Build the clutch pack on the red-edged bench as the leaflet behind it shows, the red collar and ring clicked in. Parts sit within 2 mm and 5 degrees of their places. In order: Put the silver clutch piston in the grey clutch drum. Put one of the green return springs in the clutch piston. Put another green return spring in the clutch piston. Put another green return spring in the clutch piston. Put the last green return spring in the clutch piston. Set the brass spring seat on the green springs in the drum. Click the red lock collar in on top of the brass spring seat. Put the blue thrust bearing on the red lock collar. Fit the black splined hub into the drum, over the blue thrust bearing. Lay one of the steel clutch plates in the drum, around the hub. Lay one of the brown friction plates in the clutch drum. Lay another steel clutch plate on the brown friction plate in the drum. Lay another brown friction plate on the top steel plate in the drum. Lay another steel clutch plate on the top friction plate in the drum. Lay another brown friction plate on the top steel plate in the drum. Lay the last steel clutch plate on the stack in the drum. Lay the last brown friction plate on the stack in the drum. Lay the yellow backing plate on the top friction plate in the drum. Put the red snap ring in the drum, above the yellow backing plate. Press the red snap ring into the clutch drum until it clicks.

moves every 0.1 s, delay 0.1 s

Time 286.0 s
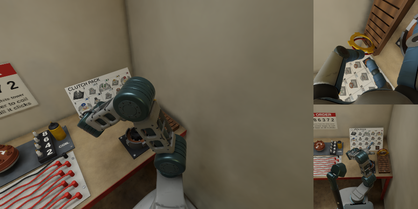C540 R471632401542557571421562497013t500484657i624500639m500516657r376500638e484558326

R509490524504515511500
R509490523503515511500
R509491523503515511500
R509491522503515511500
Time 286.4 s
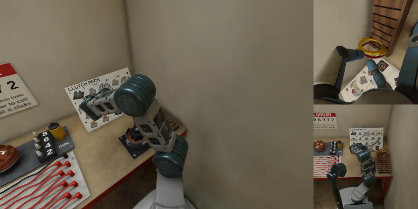C540 R475627411548561563414548519013t500484657i624500639m500516657r376500638e484559332

R508492522503515511500
R508492522503515511500
R508493521503515511500
R507494521503515512500
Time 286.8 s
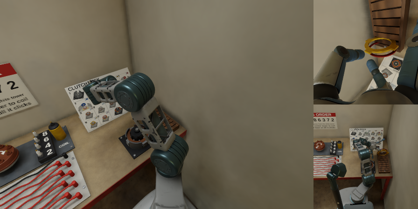C540 R479624420551567555414532540013t500484657i624500639m500516657r376500638e482561339

R507496521503515512500
R507498521503515511500
R506501520503515511500e492507517
R505504519503515512500
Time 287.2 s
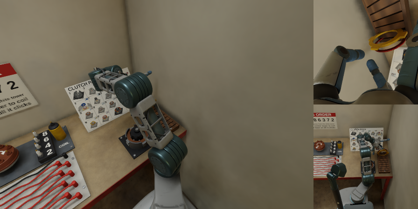C540 R482622428550573546422516560013t500484657i624500639m500516657r376500638e480564346

R503509514503514512500
R503514510502513510500
R502518505501508507500
R499519501501503503500
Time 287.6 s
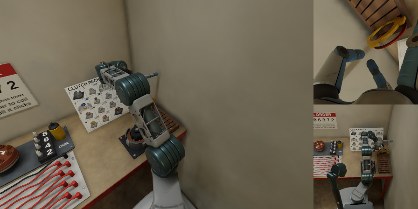C540 R484626434547580538435502576013t500484657i624500639m500516657r376500638e478568353

R500511500
R500504500500500500500
hold
hold
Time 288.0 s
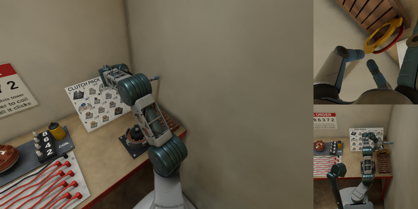C540 R484632435546580538438499578013t500484657i624500639m500516657r376500638e480569354

R500507499
R500515499
R500518500
R500515500500500501500
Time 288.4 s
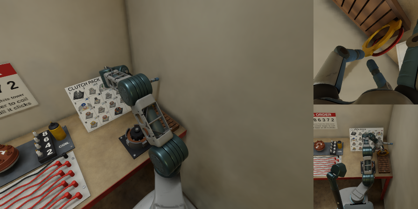C540 R484635435546581537438500578013t500484657i624500639m500516657r376500638e480569354

R500508499
hold
hold
Rt500504500m500496500
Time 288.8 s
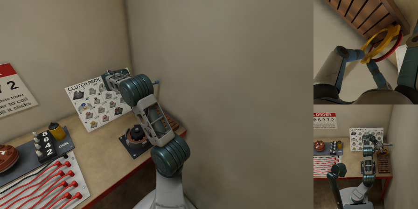C540 R484639434546581537438499578013t500484657i624500639m500516657r376500638e481570354

hold
Rt500504500
Rt500505500m500496500
Rm500496500
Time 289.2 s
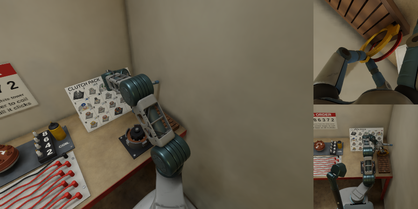C540 R484639434545581537438499578006t500488657i624500639m500513657r376500638e482569354

Rt500501500m500500501
Rt500512492i499500501m500480487r501500501
Rt500525481i496500504m500463469r504500504
Rt500533473i493500506m500453453r507500506
Rt500531474i493500506m500455455r507500506
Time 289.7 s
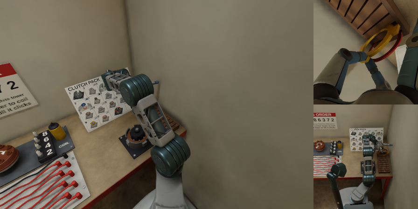C540 R484639434545581537438499578001t500491656i623500639m500510657r377500639e482570354

R500499500t500531475i493500506r507500506
Ri493500505r507500505
Rt500530476i493500505r507500505
Rm500455455r506500504
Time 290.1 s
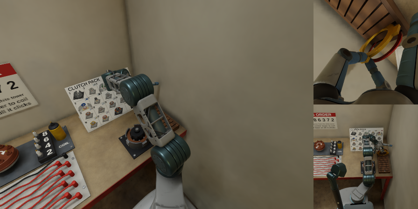C540 R484639435545581537438499578000t500491655i615500646m500510656r385500646e482570354

Ri494500504r507500505
hold
R499498500i495500503r505500503
Rr499500500
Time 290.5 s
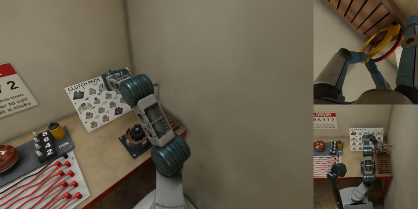C540 R484639435545581537438499578000t500491655i608500651m500510656r393500651e482570354

R500498499
Ri497500501r499500499
Ri497500501r499500499
R500492500
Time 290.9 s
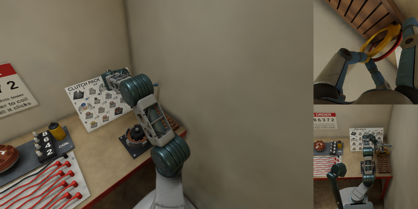C540 R484639435545581537438499578000t500491655i604500653m500510656r393500651e481569354

R500481500i495500502r502500501
R500473498500499499500i495500502r504500502
R501472496500497499500
R503476493501492498500m500455454r504500502
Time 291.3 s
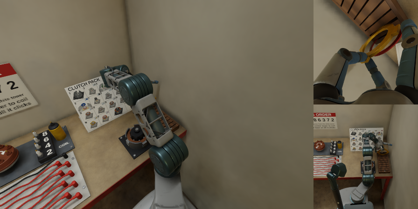C540 R484632434545581537437499578000t500491655i600500655m500510656r394500652e481568353

R508483489501486497500r504500502
R510490483501483496500r504500502
R511495480501482496500
R510498479500481495500r504500502
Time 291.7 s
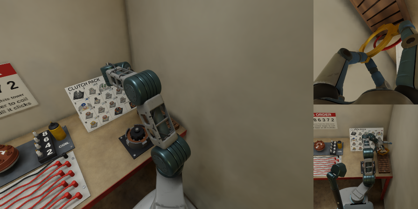C540 R487625430541579546424501565000t500491655i598500655m500510656r399500654e489561344

R511499479499481494500
R510500478499482494500
R509500476498483493500
R507501475497483492500
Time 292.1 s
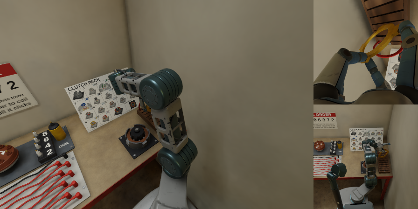C540 R491625422533576556410508542000t500491655i598500655m500510656r402500656e504555332

R506502475497483491500
R504503475497484491500
R502503474497485490500
R499504473497485488500
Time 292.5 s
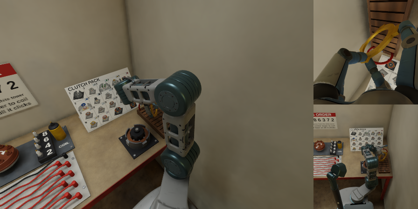C540 R493626411528574561404521518000t500491655i598500655m500510656r402500656e514552323

R496505473497486487500
R494506474497487486500
R491507475497488485500
R488507475497489485500
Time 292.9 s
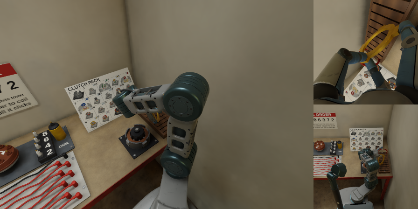C540 R491628400528572564408539496000t500491655i598500655m500510656r402500656e517551319

R486507476498489484500
R485506477499490483500t500529477m500454453
R483506478501491483500
R482506479502492482500
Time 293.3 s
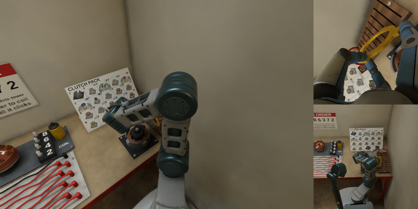C540 R486631390532567567421558480000t500491656i598500655m500510656r402500656e510551320

R482506480503492482500e458509494
R482506481504493482500
R484507481505493483500
R481506482506492483500m500456455
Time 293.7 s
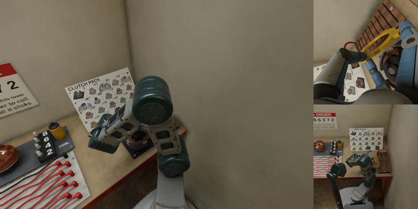C540 R479633382540555574441577475000t500490656i598500655m500509656r402500656e493554318

R482506482507492483500
R484505483508493484500
R484505484509493485500
R484504484510491485500
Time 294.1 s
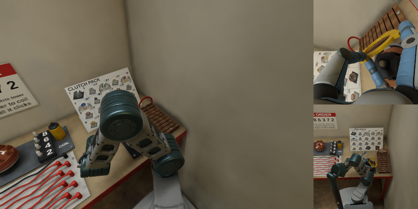C540 R471635375542537583465591477000t500490656i598500655m500509655r402500656e474560310

R485504484511491486500
R486504485511491487500t500532476m500457457
R487504486511491488500
R490502488509491490500
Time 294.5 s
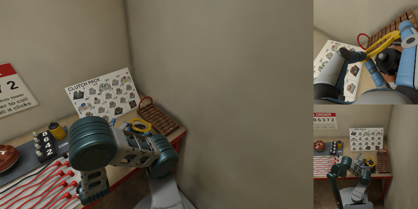C540 R464637368536515592486598489000t500490656i598500655m500508655r402500656e459571297

R493501491507493493500
R496501494505496496500
hold
Rt500533474m500458458
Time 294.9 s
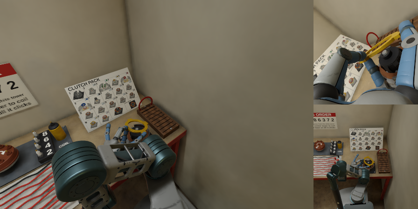C540 R460637365527502596497600499000t500489657i598500655m500508655r402500656e454579287

R500499500500500499500
hold
R500500500
R501506500503501500500
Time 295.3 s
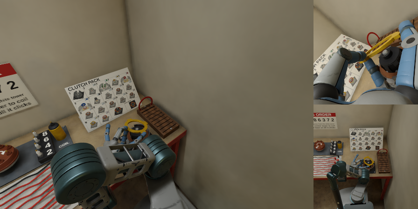C540 R460637364526502596498600499000t500489657i598500655m500508655r402500656e454579287

R501516500507501500500
R500524500509501500500
R500527500507501500500e478542486
R500526501504500500500e486533492
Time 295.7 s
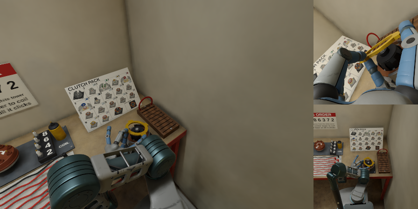C540 R460643364528494596498600507000t500489657i598500655m500508655r402500656e449590284

R500522500501500500500e495522497
R501514500498500501500
R501505500496500502500m500458459
R500501500496499502500
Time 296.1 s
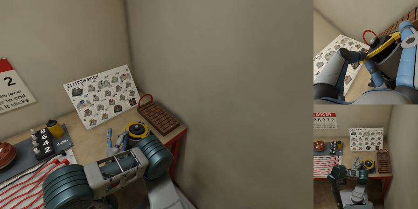C540 R461647364528492596497600509000t500489657i598500655m500508655r402500656e445594282

R500501500496499502500
R500501500495500502500
R500501500495500502500
R500501500495499502500
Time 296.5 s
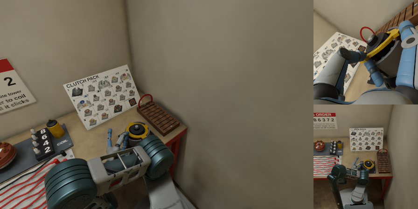C540 R460648365527500596493600502000t500490656i598500655m500508655r402500656e448589284

R500501499496499503500
R500501499496500503500
R500502500495500502500
R500501500495499502500
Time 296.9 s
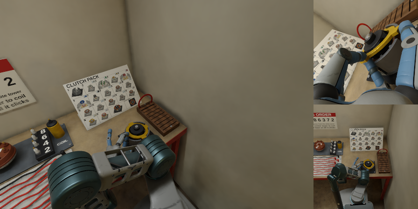C540 R460649364527507596489599495000t500490656i598500655m500509655r402500656e451584286

R500501500495499503500
R500500500495500503500t500517489m500475482
R500499501494500502500t500499500m500499500
R500497501494500502500t500497500m500502499e507484507
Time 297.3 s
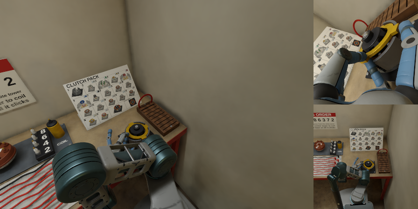C540 R460650364525515595486598488000t500491656i598500655m500509656r402500656e454579288

R500497500495500502500m500501499
R499498500496500501500
Rt500499500i502500499m500499499r498500499
R500499500
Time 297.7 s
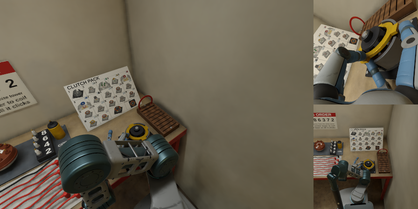C540 R460652364525523594483597481007t500488656i598500655m500514657r402500656e457576291

Rm500497498
hold
Rm500496498
Rm500496498
R499500499497500501500m500496498
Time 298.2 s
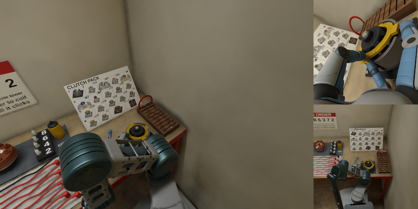C540 R460651364525524594483597480008t500487656i599500655m500514656r401500655e458575292

R497502498493500502500m500495498
R495502497489500503500
R493502496486500503500
R492500496485500503500m500496498
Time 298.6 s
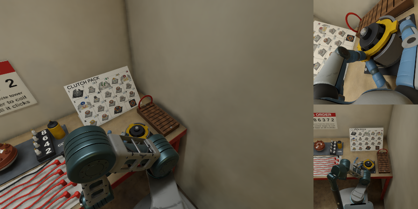C540 R459652364524533591481594472006t500487656i599500655m500512656r401500655e461571295

R491497495485500504500i502500499m500498499r498500499
R491489495488502505500t500499501i508500496m500501500r492500495
R494478496495505506500t500498501i513500493m500505502r485500491
R501474501500508507500t500497501i518500489r483500489
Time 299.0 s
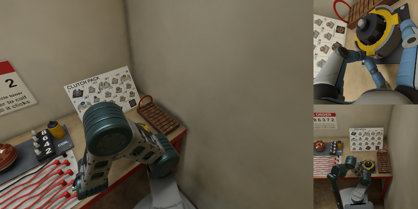C540 R455651361523552582475585453004t500487656i601500654m500510654r399500654e471561304

R512476509503512509500t500498501i516500489m500505502r484500489
R521481517505514511500i512500491r489500491
R525486521506515511500i507500494m500502501r493500494
R525488523505515511500i504500496r496500496
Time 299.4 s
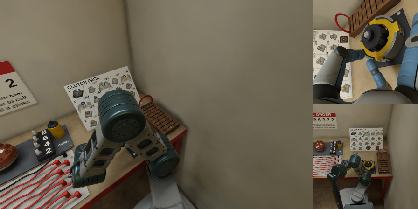C540 R459641365528553580457581461012t500484657i619500642m500515657r380500642e479557309

R524489524505515511500i503500497
R524490525505515511500
R523491526505515511500r499500499
R522491527505515511500
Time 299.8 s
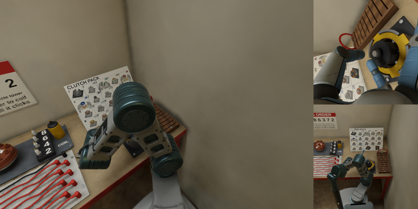C540 R470637374537553576437575478013t500484657i624500638m500516657r377500639e485555315

R521491528505515511500
R520491528505515512500
R519491529505515512500
R517491531505514511500
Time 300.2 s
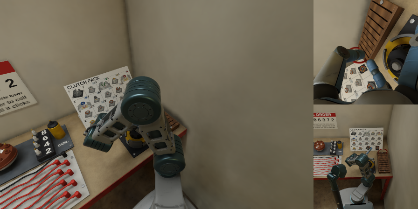C540 R480633386545555570423564499013t500484657i624500638m500516657r376500638e490554321

R514492532505514511500
R513492533505514511500
R510492534505514511500
R508492534505515511500
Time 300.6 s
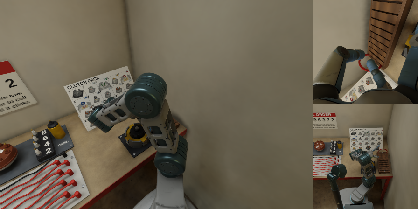C540 R487629399550558564416550521013t500484657i624500638m500516657r376500638e493555326

R504493535505515511500
R500493535506514511500
R497494535506514511500e488509525
R493495535505514511500
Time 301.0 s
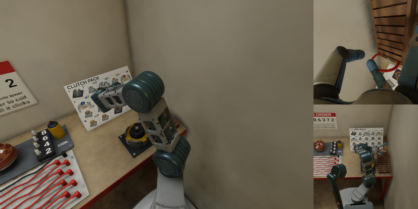C540 R489626414554563556416533543013t500484657i624500638m500516657r376500638e489558334

R490497535505514512500
R484500533505514511500
R480501530505514511500
R480506527505514511500
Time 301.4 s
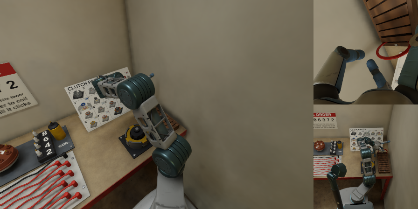C540 R486627428555568549424516563013t500484657i624500638m500516657r376500638e481566346

R481511522505513511500e472516520
R485516515504510508500
R491519507503505504500
R498515502
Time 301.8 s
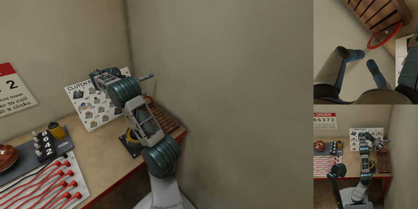C540 R478632438553573543436502577013t500484657i624500638m500516657r376500638e470573355

R501507500
hold
hold
R500500500
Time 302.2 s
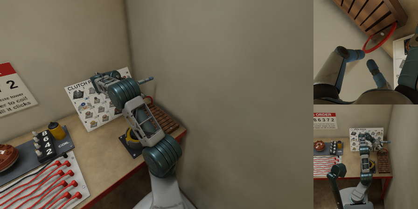C540 R477636438553573543437500578013t500484657i624500638m500516657r376500638e470574356

hold
hold
R500501500
hold
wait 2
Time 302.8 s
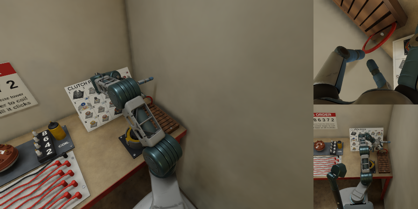C540 R477636438553573543437500578013t500484657i624500638m500516657r376500638e470574356

R500507500
R500515500500501501500
R500517500
R500514500
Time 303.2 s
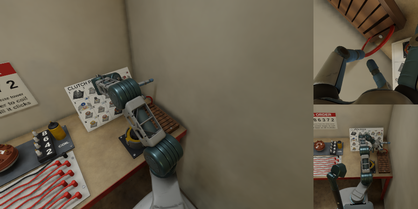C540 R477640438553573543438500578013t500484657i624500638m500516657r376500638e470575356

hold
R500502500
hold
Rt500505500m500496500
hold
